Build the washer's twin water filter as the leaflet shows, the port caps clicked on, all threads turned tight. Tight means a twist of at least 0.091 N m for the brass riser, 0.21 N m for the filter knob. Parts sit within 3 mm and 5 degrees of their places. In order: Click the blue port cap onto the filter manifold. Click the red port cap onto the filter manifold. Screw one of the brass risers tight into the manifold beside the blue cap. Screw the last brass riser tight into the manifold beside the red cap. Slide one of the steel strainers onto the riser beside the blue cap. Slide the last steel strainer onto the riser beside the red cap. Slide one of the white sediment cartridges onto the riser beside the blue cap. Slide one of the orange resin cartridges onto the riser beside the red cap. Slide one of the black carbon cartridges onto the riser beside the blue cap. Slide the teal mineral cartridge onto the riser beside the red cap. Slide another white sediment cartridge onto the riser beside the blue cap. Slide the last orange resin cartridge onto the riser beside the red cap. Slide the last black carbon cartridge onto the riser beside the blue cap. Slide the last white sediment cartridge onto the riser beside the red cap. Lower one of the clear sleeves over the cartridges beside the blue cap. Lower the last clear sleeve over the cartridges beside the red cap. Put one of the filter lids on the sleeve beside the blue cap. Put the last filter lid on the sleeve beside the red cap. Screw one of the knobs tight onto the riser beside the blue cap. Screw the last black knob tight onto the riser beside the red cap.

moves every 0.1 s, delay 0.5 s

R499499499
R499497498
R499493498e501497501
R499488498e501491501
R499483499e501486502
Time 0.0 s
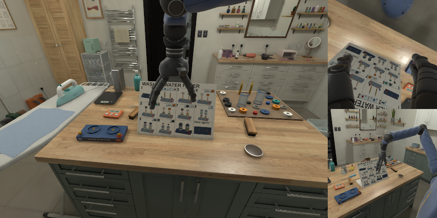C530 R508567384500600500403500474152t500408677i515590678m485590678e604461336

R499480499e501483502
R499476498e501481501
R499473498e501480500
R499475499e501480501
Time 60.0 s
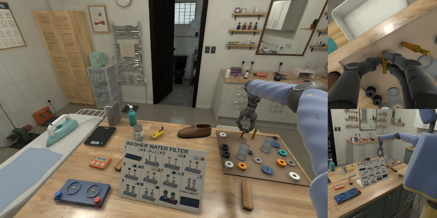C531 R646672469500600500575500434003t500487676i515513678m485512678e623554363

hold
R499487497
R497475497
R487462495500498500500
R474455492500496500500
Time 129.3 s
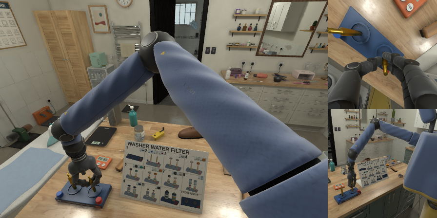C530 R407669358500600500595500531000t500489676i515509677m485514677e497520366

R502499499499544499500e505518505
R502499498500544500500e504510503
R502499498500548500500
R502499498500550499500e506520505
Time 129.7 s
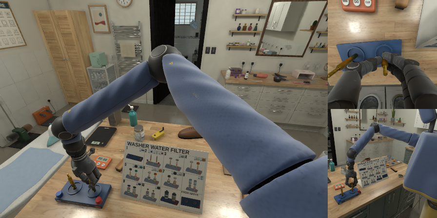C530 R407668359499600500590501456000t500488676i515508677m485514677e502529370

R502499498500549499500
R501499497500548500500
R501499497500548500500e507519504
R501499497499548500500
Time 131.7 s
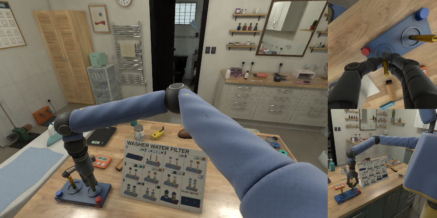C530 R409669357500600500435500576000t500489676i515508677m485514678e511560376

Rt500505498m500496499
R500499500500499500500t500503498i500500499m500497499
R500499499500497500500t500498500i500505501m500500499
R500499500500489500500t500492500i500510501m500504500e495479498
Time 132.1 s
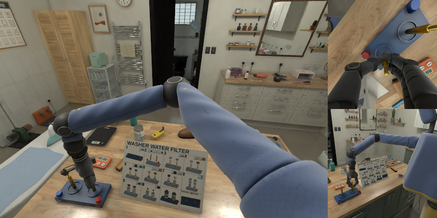C530 R409668357500600500443500582000t500490676i515507677m485514678e510554376

R500499500500479500500t500491501i500511502m500504501e493470497
R500499500501468500500i500512502m500504501
R501499500501458500500i500508501
R501498501500454500500i500503500m500501500e495483497
R499499501500453500500i500499500
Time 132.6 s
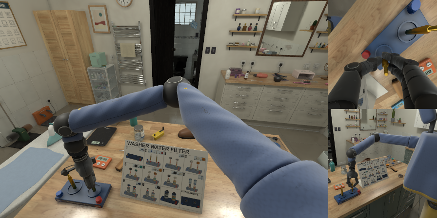C530 R409668357500600500439500579001t500488676i515508677m485515677e510550376

R499499501501453500500
R499499500500455500500e492483495
R499498500500457500500e496488497
R499498501501456500500
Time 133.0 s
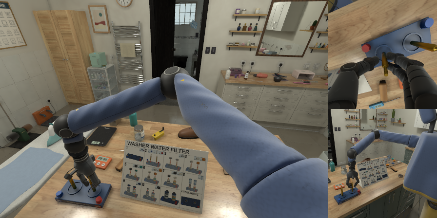C530 R410668358500600500407500538017t500480677i515521679m485519678e508541375

R499499501501452500500
R498499500500450500500
R497499499500450500500e488482492
R497499500501450500500
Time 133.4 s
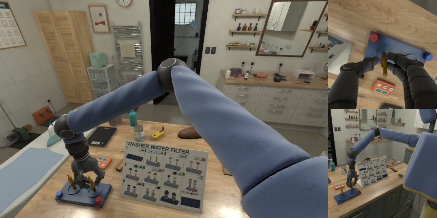C530 R409668359500600500408500461017t500480677i515519678m485519678e505534373

R497499499501451500500e486479489
R498499499500450500500
R498498498500449500500
R498498498501448500500e483480486
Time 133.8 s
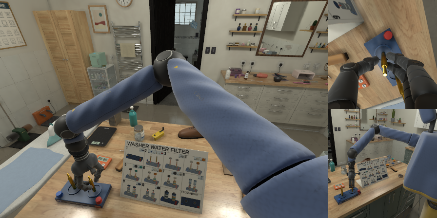C530 R409669359500600500450500413017t500480677i515519678m485519678e501526370

R497498498501448500500
R497499497500448500500e482480484
R498499497500448500500
R499498497500448500500
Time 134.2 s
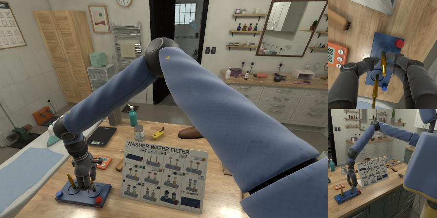C530 R408669360500600500525500403017t500480677i515519678m485519678e496517365

R499499496500447500500e482483481
R500499497500447501500e482482480
R500499496500448501500
R501498497501450500500
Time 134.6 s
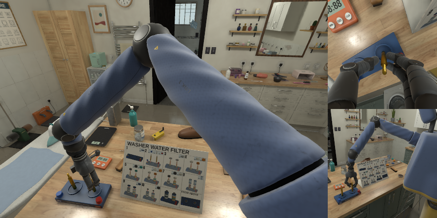C530 R407669359500600500587500451017t500480677i515519678m485519678e488507357

R501499497501455500500
R501499498500459500500
R502499498500460500500e492497492
R502498498500460500500e500501501
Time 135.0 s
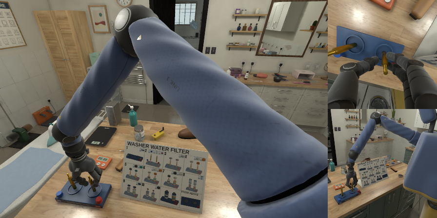C530 R407669358500600500596500529017t500480677i515519678m485519678e480498348

R502499498500461500500t500506500i500494500m500495500e502503503
R502499499500466500500e507507509
R501499499500474500500t500506500i500494500m500495500e512511515
R501499499500486500500t500506500i500499500m500501500
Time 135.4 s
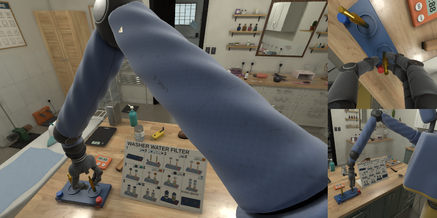C530 R408669358500600500556500583017t500480677i515519678m485519678e474493341

Rt500506500i500500499
Rt500501499i500497499m500498499
R499499499500504500500t500502498i500494498m500494498e506509510
R499499499500515500500t500503498i500492498m500492498e520522526
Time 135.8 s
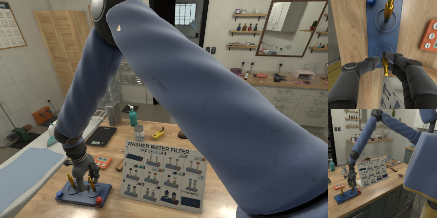C530 R408668358500600500504500600008t500485677i515515679m485516678e477495344

R499499499500528500500t500504498i500494498e530533536
R499499500500541500500t500505498
R498499500500550500500i500495498
R498499499500553500500t500507497m500494498
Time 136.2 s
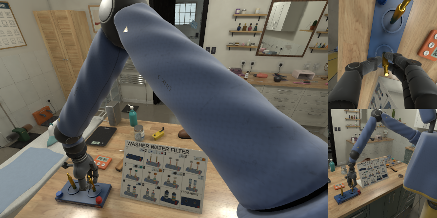C530 R408668357500600500497500600004t500489677i515514679m485516678e479496346

R499499499500553500500
R499499500500552500500i500495498
R500499500500552500500m500494498e512524513
R501499500499552500500
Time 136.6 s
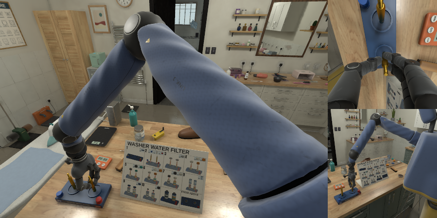C530 R407669357500600500545500590001t500489676i515511678m485514678e489508358

R501499500499551500500
R501499499500550499500
R501499499500550499500e507523508
R501499499500551500500
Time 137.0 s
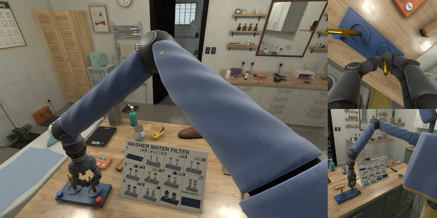C530 R407669358500600500595500530000t500489676i515510678m485513678e496518365

R502499499500550500500
R502499498499547500500e505514504
R501499498499544500500
R501499497500544499500e505516504
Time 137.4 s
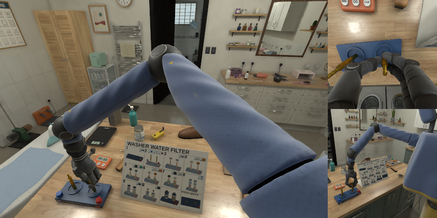C530 R407669359500600500589500455000t500488676i515510677m485512678e501528370

R502499497500547499500
R502499497500549500500e508521505
R502499497500549500500
R501499496499548500500
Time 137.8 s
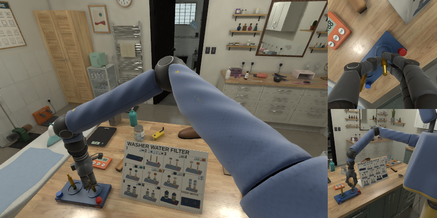C531 R408669360499600500535500406000t500488676i515509677m485512678e505536372

R501499496499548500500e506519503
R501499496500548500500e504516502
R500499495500547499500
R500499496499547500500
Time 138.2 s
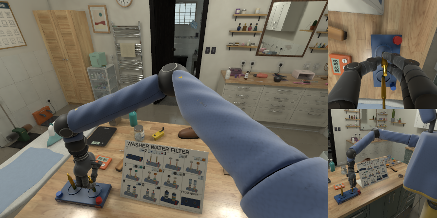C530 R409669360500600500464500407000t500488676i515509677m485512678e508544375

R499499496500548500500
R499499496500548500500e500515500
R498499496500548500500
R498499496500548500500
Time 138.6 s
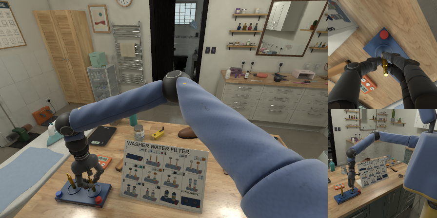C530 R409668359500600500411500455000t500489676i515510677m485513678e510551376

R498499497499545500500e499508499
R498499497500538500500e495485499
R498499498500527500500
R499498498500513500500e496484500
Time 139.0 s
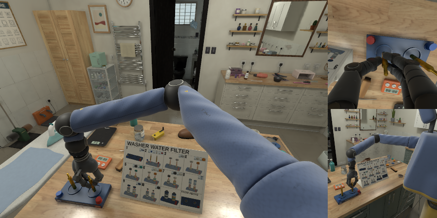C530 R409669358500600500403500526000t500489676i515510678m485513678e512559376

hold
hold
hold
R500499499500498500500t500506498m500495498e499496500
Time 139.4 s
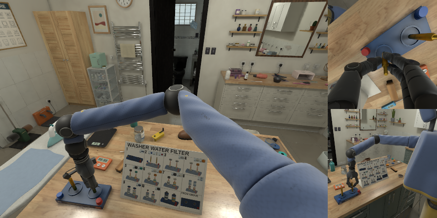C530 R409670357500600501437499578000t500489676i515510677m485513678e511558376

R500499499500495500500t500501499i500500499m500499499e497486499
R500499499500485500500t500494500i500506500m500504500e495480498
R500499499500474500500t500491500i500508500m500506500
R500498500500464500500t500491501i500508501m500506500e495484497
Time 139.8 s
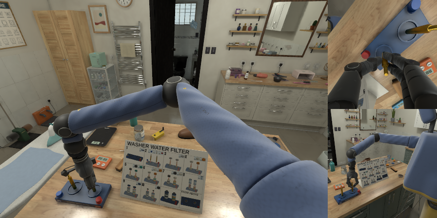C530 R409669357500600500442500582000t500489676i515510677m485513678e510553376

R500499501500456500500t500495501i500506501m500505500
R500498501501453500500i500502500m500502500e493482496
R500498501501452500500
R499499500500454500500m500499500e494483496
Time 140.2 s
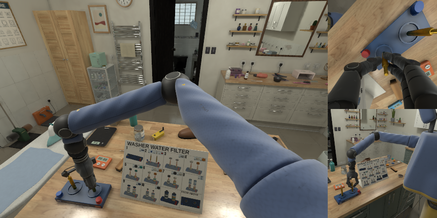C530 R409670357500600500425500567009t500484676i515515677m485516678e509547375

R499500500500457500500e496489497
R499498501500457500500
R499499501500454500500
R498499501501451500500
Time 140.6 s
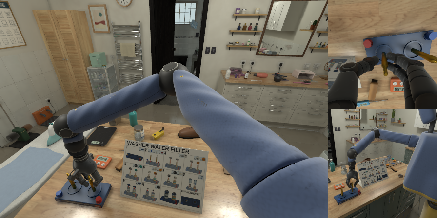C530 R409669358500600500401500512018t500479677i515520678m485520678e506537373

R497499500501451500500
R497499499500451500500e488480491
R498498499500450500500
R498498499501450500500
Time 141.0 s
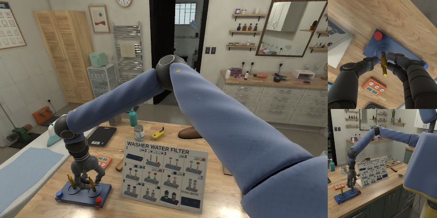C530 R409669359500600500415500447017t500479677i515519678m485519678e504531372

R497499498501450500500e485481488
R497499498500449500500
R498499498500448500500e483480485
R498499498500447500500
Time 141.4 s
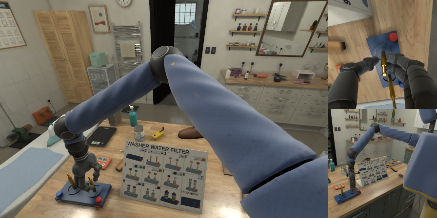C530 R408669359500600500476500403017t500479677i515519678m485519678e499522368

R498498497501447500500
R498498497501448501500e482481483
R499499497500448500500
R499498497500448500500
